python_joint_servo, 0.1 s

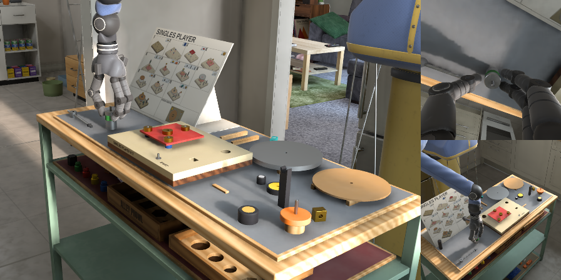R joints 99 51 -122 83 -66 8 13, 819 -525 64, 0 -1 -100, -33 95 -1, 38, tips 0 -31 176, 15 30 178, -15 30 178. Torso joints 810. Base. Camera 1512 808 500, -60 -73 -33, -78 62 3
arm.servo_j([1.729, 0.896, -2.135, 1.442, -1.149, 0.141, 0.219])
arm.gripper.move(0.038)
arm.move_thumb(0.000, -0.031, 0.176)
arm.move_index(0.015, 0.030, 0.178)
arm.move_middle(-0.015, 0.030, 0.178)
torso.move(0.810)
base.move(0.000, 0.000, 0.000)

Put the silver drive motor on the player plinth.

arm.gripper.move(0.036)
arm.move_thumb(0.000, -0.029, 0.176)
arm.move_index(0.015, 0.027, 0.178)
arm.move_middle(-0.015, 0.027, 0.178)
